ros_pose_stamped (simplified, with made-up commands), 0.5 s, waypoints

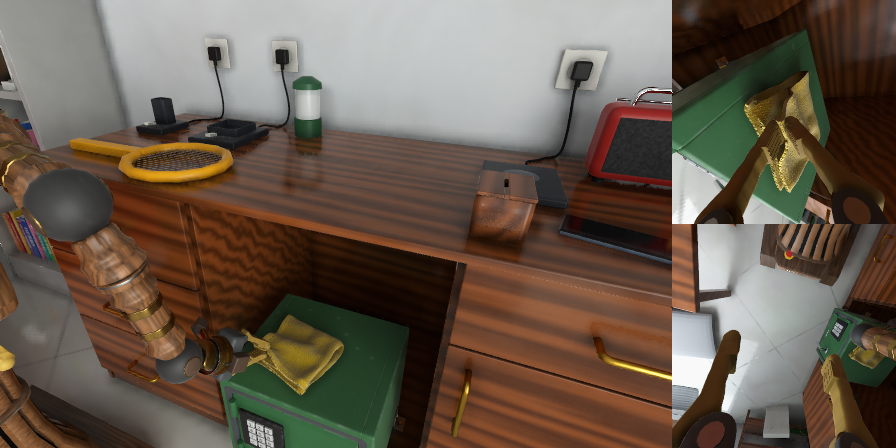R 427 -46 758, 0 0 -100, 0 100 0, 100. L 466 369 428, 20 79 -58, 14 56 81, 4. Camera 821 -99 1043, -32 82 -48, 93 37 1
right_pose: {position: {x: 0.4274, y: -0.0455, z: 0.7578}, orientation: {x: 0.001, y: -1.000, z: 0.001, w: 0.001}}
right_gripper: {position: 0.1000}
left_pose: {position: {x: 0.4657, y: 0.3692, z: 0.4275}, orientation: {x: 0.110, y: 0.882, z: 0.454, w: 0.055}}
left_gripper: {position: 0.0036}

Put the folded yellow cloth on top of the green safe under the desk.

right_pose: {position: {x: 0.4274, y: -0.0455, z: 0.7578}, orientation: {x: 0.001, y: -1.000, z: 0.000, w: 0.000}}
left_pose: {position: {x: 0.4565, y: 0.3841, z: 0.4288}, orientation: {x: 0.113, y: 0.869, z: 0.478, w: 0.058}}
left_gripper: {position: 0.0027}
